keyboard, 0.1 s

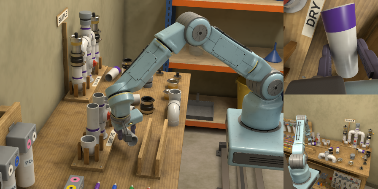R -48 842 1456, 3 95 30, 86 -17 47, 41. Base. Camera 903, 1 42 91, 100 -3 0

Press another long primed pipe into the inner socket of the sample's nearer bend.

> d1 r16 k1 e1 j1 x15
